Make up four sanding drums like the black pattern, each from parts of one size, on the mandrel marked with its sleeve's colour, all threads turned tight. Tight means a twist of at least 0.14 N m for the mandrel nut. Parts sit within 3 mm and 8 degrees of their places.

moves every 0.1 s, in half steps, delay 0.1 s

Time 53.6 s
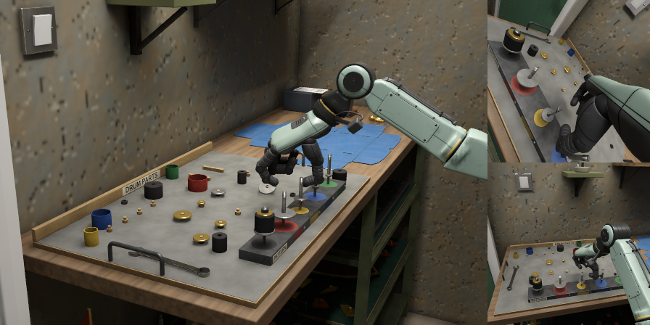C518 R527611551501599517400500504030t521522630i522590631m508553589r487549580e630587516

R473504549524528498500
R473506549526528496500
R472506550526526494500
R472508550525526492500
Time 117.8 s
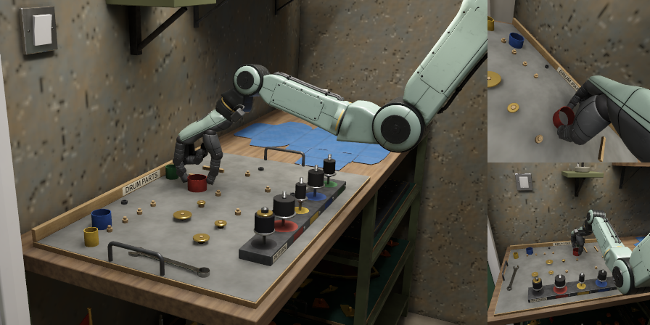C518 R476618582500600500402500520024t519526649i520587650m508553585r487549576e581574541

R500498500
R502482499
R505464493
R519456473
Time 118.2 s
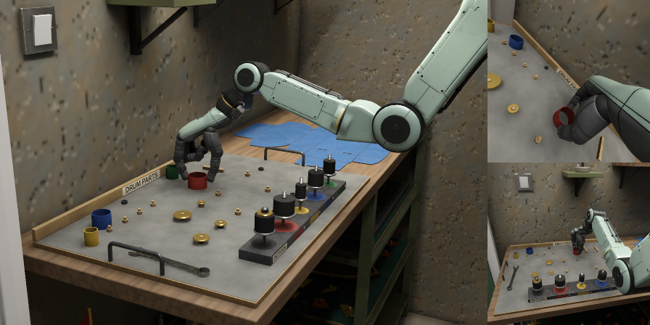C518 R476615582500600500402500520024t519526649i520587650m508553583r486550574e581574541

R537454451
R551458433
R559464421
R562470416
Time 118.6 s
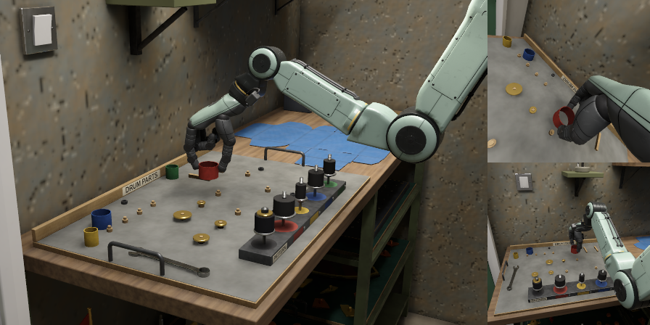C518 R485606570499600501402499520024t519527649i520587650m508553583r486550574e587578536

R564472415
R564472415
R564472415
R564472415
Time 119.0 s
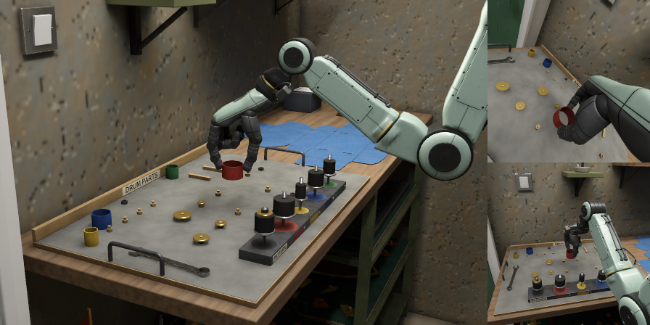C518 R499599551499600501402499520024t519527649i520587650m508553583r486550574e600583527

R562472416
R562472416
R562476416
R558484422
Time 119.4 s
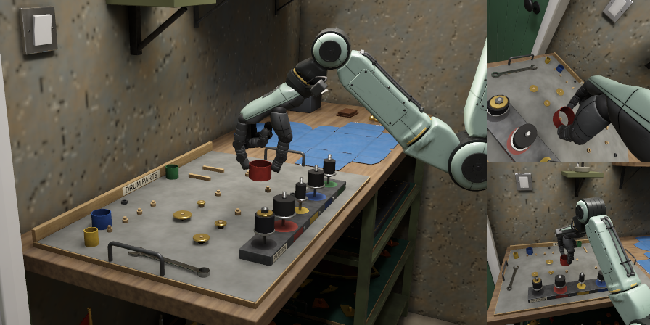C518 R513593532499600501402499520024t519527649i520587650m508553583r486550574e611586520

R549492435
R532506457
R515516477
R505512490
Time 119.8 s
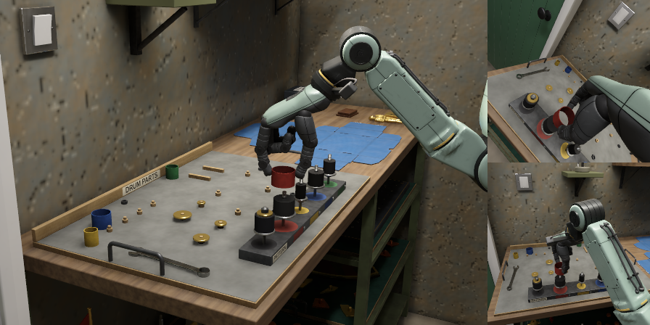C518 R522592520500600501402499520024t519527649i520587650m508553583r486550574e621587518

R502506496
hold
hold
hold
hold
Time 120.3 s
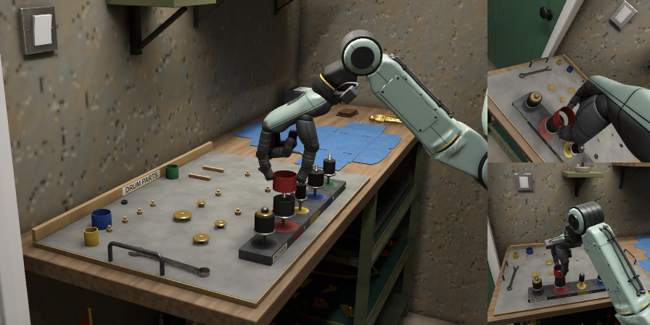C518 R523593519500600500402500520024t519527649i520587650m508553583r486550574e622587518

hold
R501516502
R500528503
R500526503
R500520500
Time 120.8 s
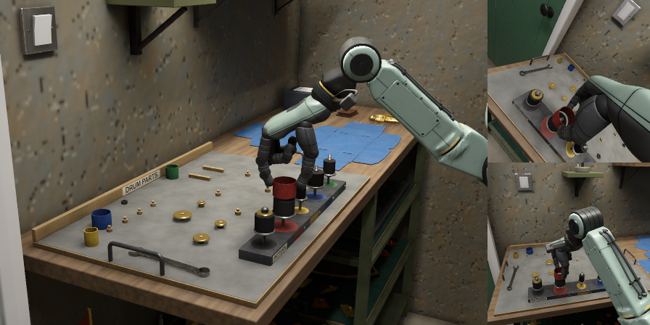C518 R523597520500600500402500520024t519527649i520587650m508553583r486550574e624587518

R500524500
R500530500
R500530500
R500524500
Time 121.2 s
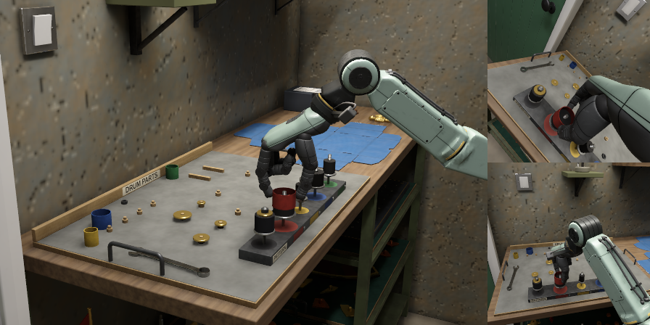C518 R522603520500600500402500520024t519526649i520587650m508553583r486550574e628587518

R500514500
R500504500
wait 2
Rt500502500i500497500
Rt500501500i500499500
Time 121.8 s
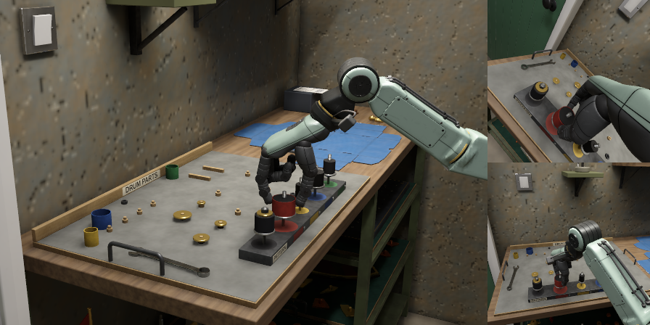C518 R522606520500600500402500520025t519525649i520588650m508553583r486550574e630587518

Rt500499500i500501500
hold
Rt500499500i500501500
Rt500499500i500501500
Rt500496500i500504500
hold
Rm500500502r500499502
Rm500500504r500499504
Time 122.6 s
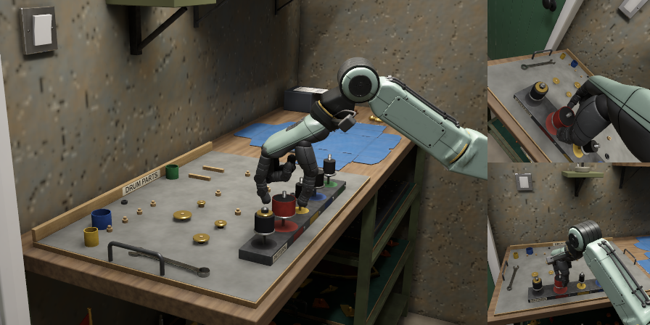C518 R522606520500600500402500520031t519522649i520592650m508553583r486550574e630587518

Rm500500505r500499504
Ri500499500m500500504r500500503
hold
Rr500500501
Rm500500501
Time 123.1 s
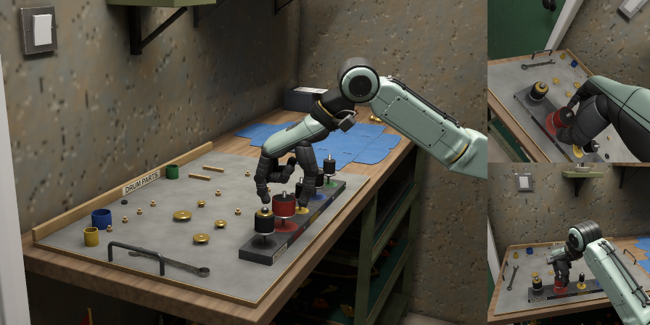C518 R522606520500600500402500520032t519521649i520592650m508552589r487548579e630587518

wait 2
R499482498
R493464498t501502500i500497500
R475452498500498500500t501505500i500494500
R452450493t500505500i500494500
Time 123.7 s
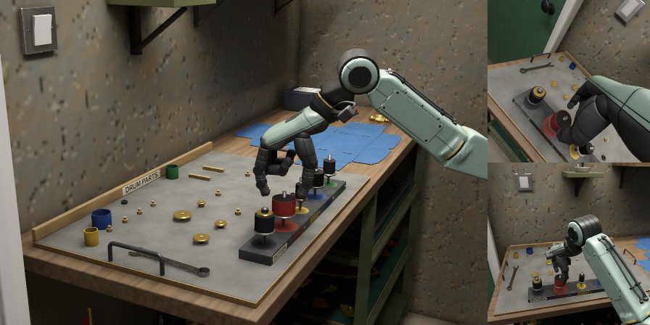C518 R521601519500600500402500520030t519522649i520590650m508552590r487548579e627587518

R427464491499496498500t500505500i500494500
R407486487499494498500t500504500
R400500487500494500500t500502499i500496499
R400508487501494502500t500509498i501489498m500500498r500500498
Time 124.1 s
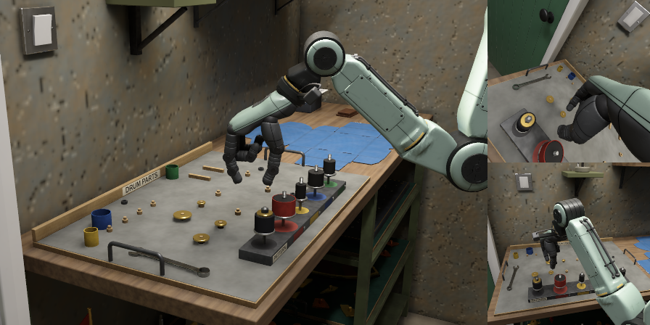C518 R504594517501600500401501516021t520527649i520584650m508552590r487548579e608585518

R402512486500494503500t499500500i500499500m500501500r500500501
R402512483500494503500t500505499i500495499m500500499r500500499
R401512485500496503500t500498501i499505501m500500501r500500501
R399512486500496503500
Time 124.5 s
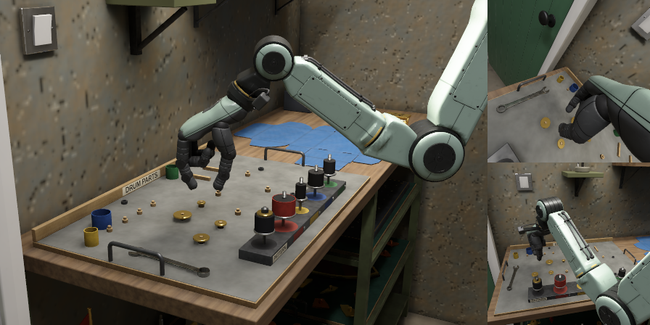C518 R481597514501600500401501512014t520532648i520578649m508553589r487548579e589581517

R399512486500494503500
R402512486500494503500
R402514486500494503500
R402514486500494503500
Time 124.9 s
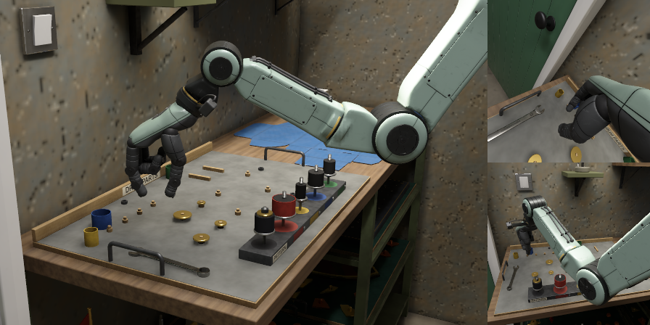C518 R459599511501600500400501508018t519530649i520582650m508552589r487548579e572572516

R407512487500496503500
R416510487500496503500
R426518490
R435528492500496503500
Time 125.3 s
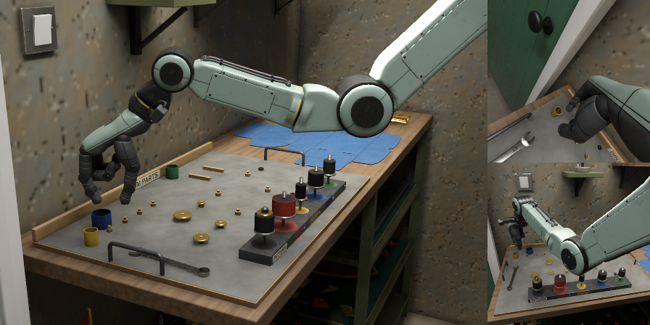C518 R439602508501600500400501504018t519530649i520582650m508553589r487548579e555559515

R458532494
R483530499
R497524500
R500512500
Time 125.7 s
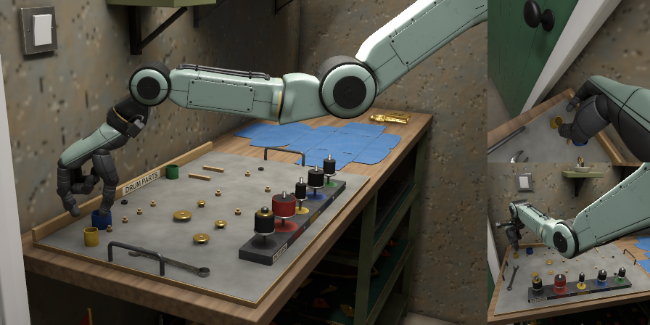C518 R431608507501600500400501502018t519530649i520582650m508553589r487548579e547551515

R500504500500500503500
hold
hold
hold
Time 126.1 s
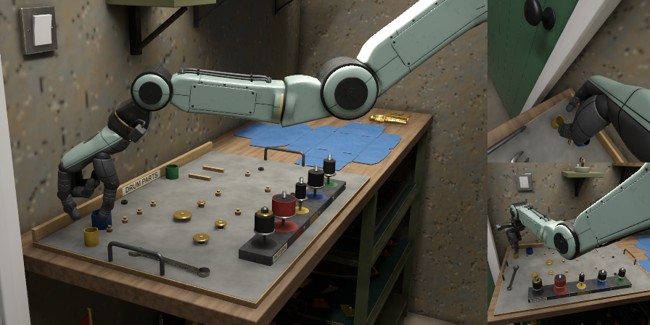C518 R431609507500600500400500502018t519530649i520582650m508553589r487548579e548551515

hold
R503520500
R503542500
R502544499
R500528500
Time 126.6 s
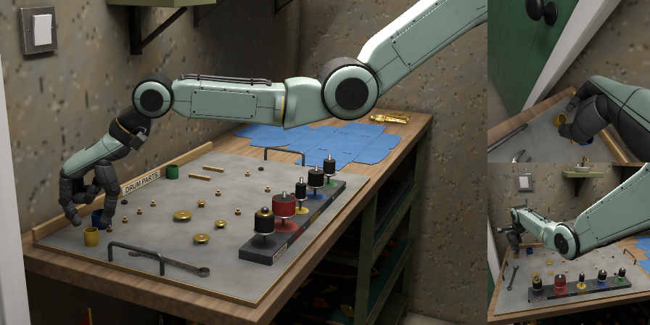C518 R432614507500600500400500502018t519530649i520582650m508553589r487548579e548552515

R500514500
hold
hold
Rt500503500i500497500
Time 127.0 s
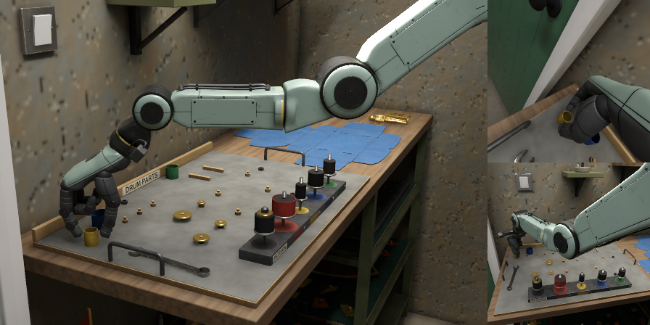C518 R431618507500600500400500502018t519530649i520582650m508553589r487548579e547551515

Rt500506500i501494500
Ri501494500
Rt500505500i501494500
Rt500500499i500498500
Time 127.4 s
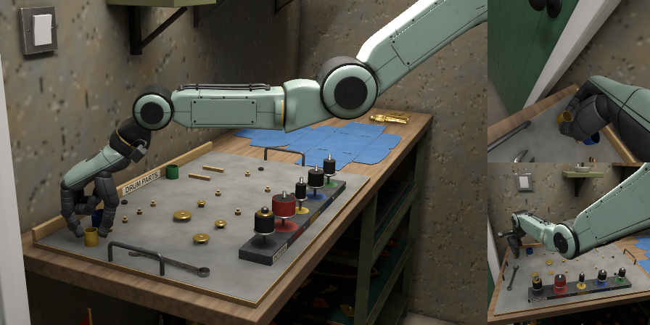C518 R431618507500600500400500502011t519535649i521577651m508552589r487548579e547551515

Rt500503499i500495499m500500498r500500499
Rm500500496r500500497
Rt501505499r500500496
Rm500500496
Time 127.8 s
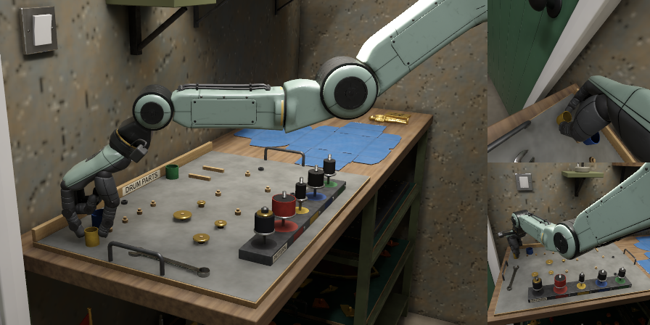C518 R431618507500600500400500502010t519534649i521576651m508553587r487549577e547551515

Rm500500497r500501497
Ri501496499
R501498502
R503482500
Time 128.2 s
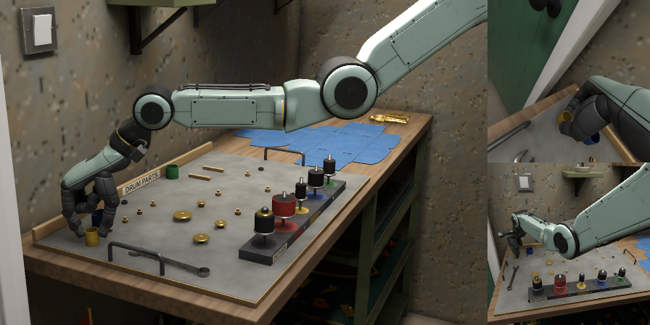C518 R432618507500600500400500502010t520535648i521576651m508553583r487549574e547551515

R507466502
R524462506
R543468514
R556472520
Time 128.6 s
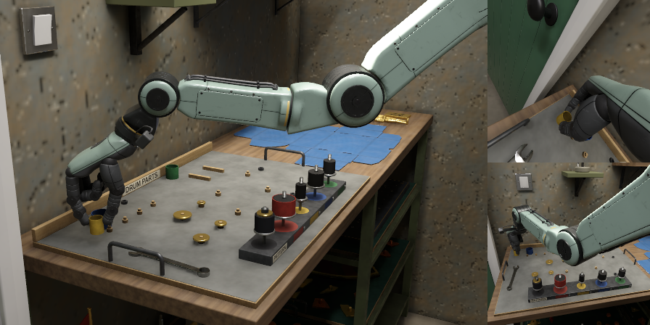C518 R435611508500600500400500503010t520535648i521576651m508553583r487550574e551555515

R568476524
R576482525
R586484527
R594482531
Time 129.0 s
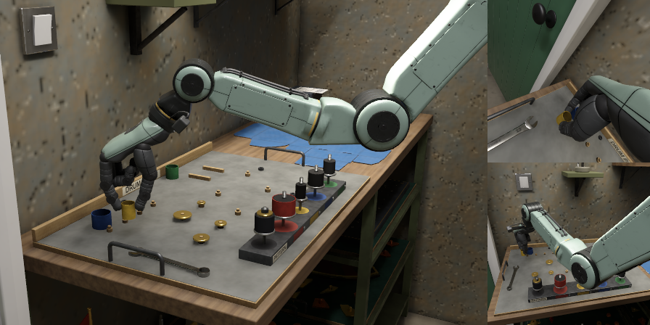C518 R451606513499600500400499503010t520535648i521576650m508553583r487550574e564566517

R599482534
R604482533
R605482534
R603482536
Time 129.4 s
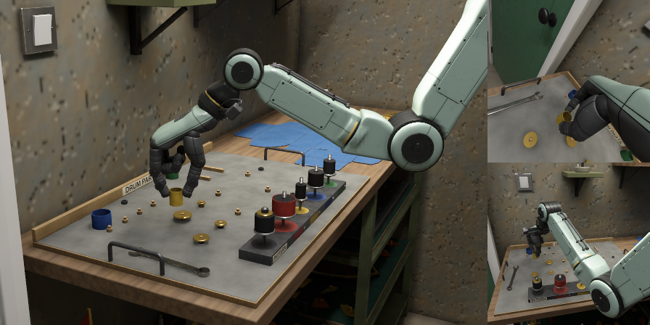C518 R473601520499600500400499503010t520535648i521576650m508553583r487550574e581577520

R604484533
R604484533
R603482536
R603482536
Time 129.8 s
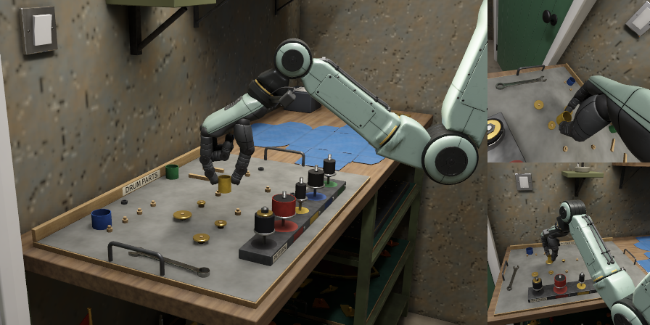C518 R496597528499600500400499503010t520535648i521576650m508553583r487550574e598583521

R605482534
R604482533
R598486532
R588490530
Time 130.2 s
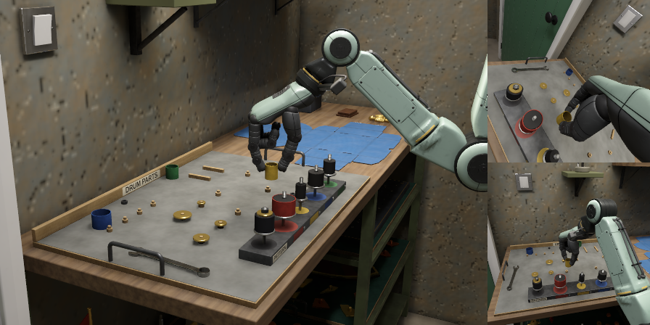C518 R519593535499600500400499503010t520535648i521576650m508553583r487550574e615586520

R568498521
R540506513
R519508507
R508506504
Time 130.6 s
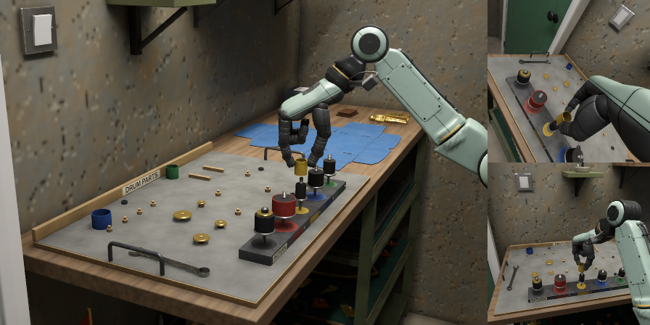C518 R532593539499600500400499502010t520535648i521576650m508553583r487550574e626587517

hold
hold
hold
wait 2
R498512501
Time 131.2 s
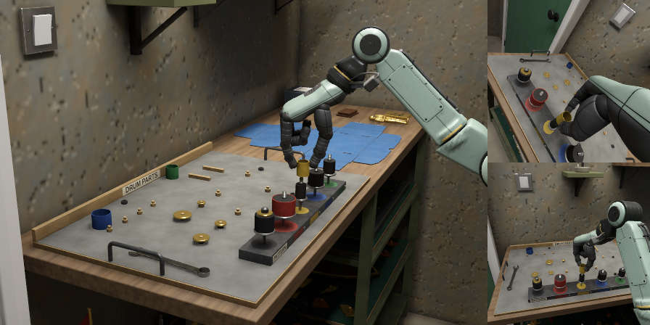C518 R533593539500600500400500502010t520535648i521576650m508553583r487550574e627587517

R497522503
R497522503
R498518501
R500514500
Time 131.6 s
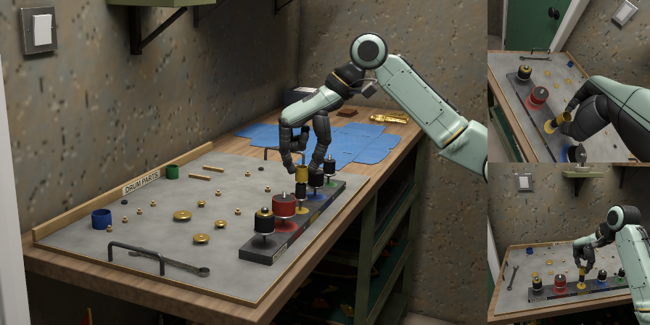C518 R532597540500600500400500502010t520535648i521576650m508553583r487550574e628587516

R500514500
R500522500
R502530499
R502528499
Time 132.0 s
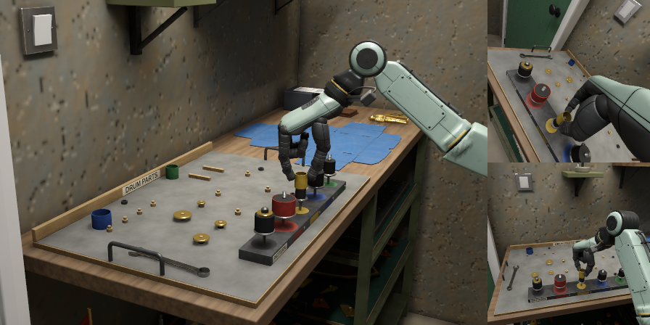C518 R532601540500600500400500502010t520535648i521576650m508553583r487550574e631587515

R500522500
hold
R500502500
hold
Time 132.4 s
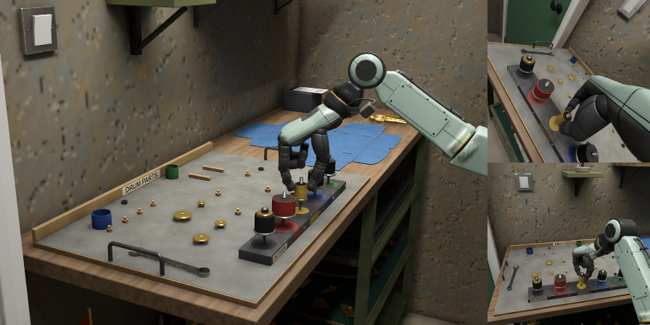C518 R532606540500600500400500502010t520535648i521576650m508553583r487550574e633587514

hold
Rt501502500i500498500
Rt500501500i500499500
Rt500499500i500501500
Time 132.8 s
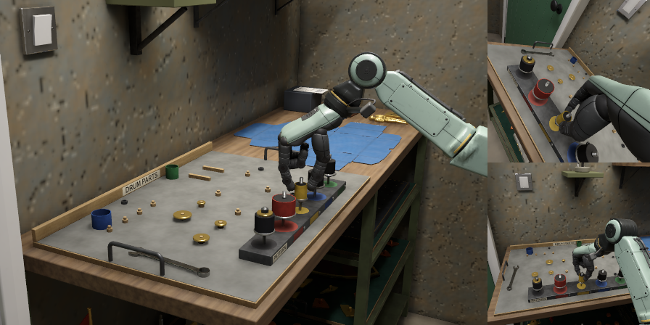C518 R532606540500600500400500502010t520535648i521576651m508553583r487550574e633587514

hold
Rt500499500i500501500
Rt500499500i500501500
Rt500496500i499504500
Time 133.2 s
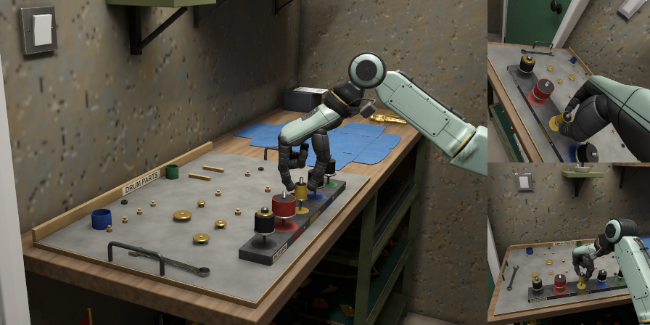C518 R532606540500600500400500502012t520533649i521577651m508553583r487550574e633587514

hold
Rt500498500i499504500m500500502r500499502
Ri500502499m500499504r500499504
Rt500501500r500499505
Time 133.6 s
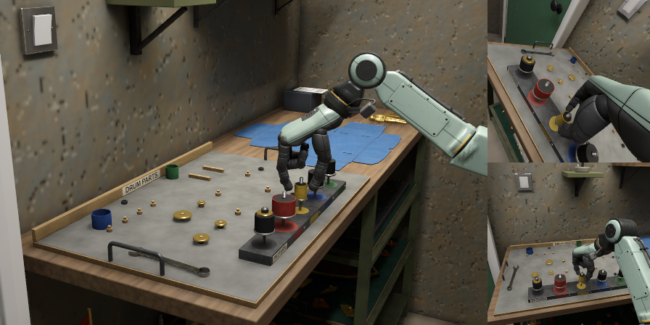C518 R532606540500600500400500502018t519530649i520581651m508553584r487549575e633587514

Rm500500503
Rm500501503r500500502
hold
hold
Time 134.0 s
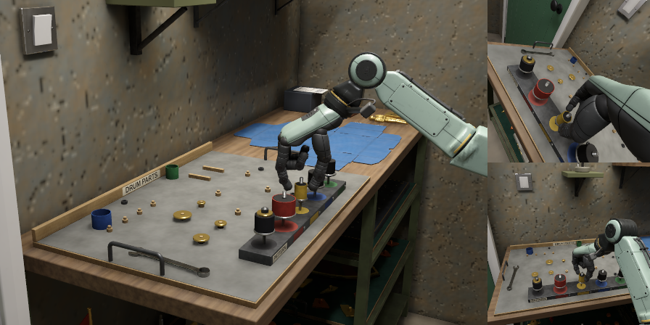C518 R532606540500600500400500502017t519531649i521582650m508552589r487548579e633587514

R500480500t500496500i499504500
R497456500t500492500i499507500
R483438499t500493500
R463430497500502500500
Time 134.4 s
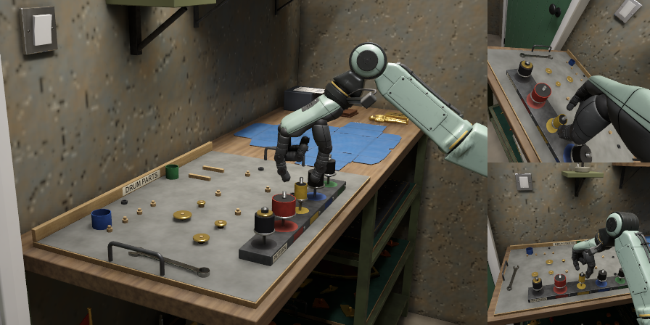C518 R531599540500600500400500502025t519525649i520587650m508553590r487548579e631587515

R434450493
R409478488499502498500
R396500486499502498500
R393514488500502500500
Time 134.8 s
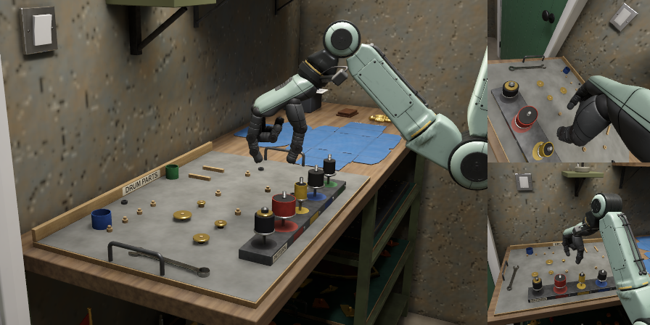C518 R515590538500600500400500504028t519523649i520589650m508553590r487548579e613586522

R393522488501504502500
R393522488
R392522487500502503500
R392522487500502503500
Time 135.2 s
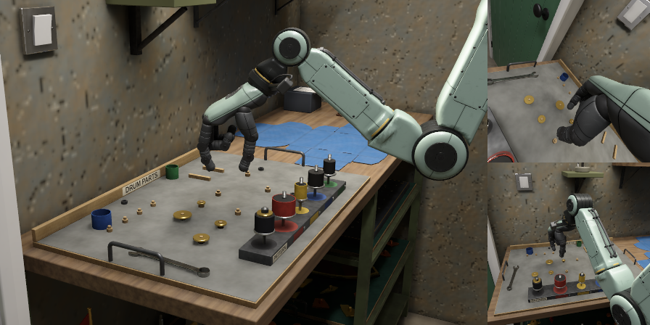C518 R491595535501600500400501506028t519523649i520589650m508553590r487548579e595582524

R392524487500504503500
R392524487500504503500
R393522488
R393522488501502504500
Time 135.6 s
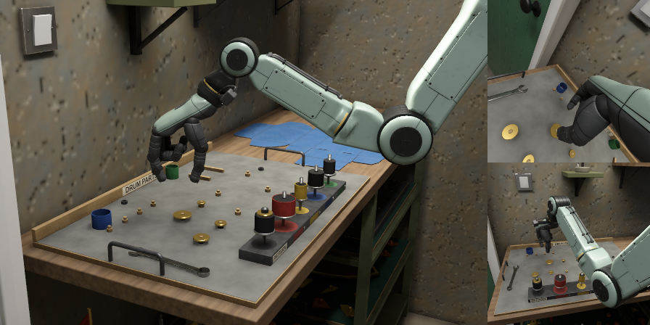C518 R467600532502600500400502508028t519523649i520589650m508553590r487548579e578575524

R400522490501504504500
R409520491
R416520490500502503500
R425520492500502503500
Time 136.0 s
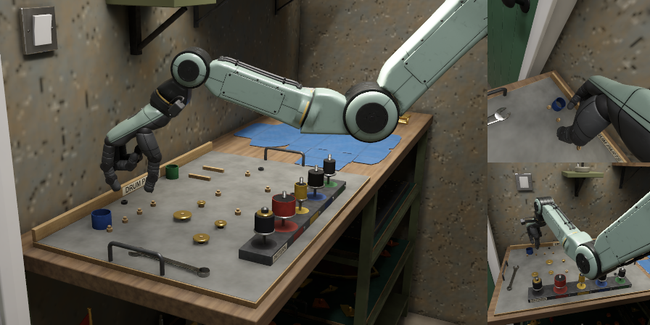C518 R445604529501600500400501510028t519523649i520589650m508553590r487548579e561564524

R437518493
R455518496501502504500
R473518499
R489514499
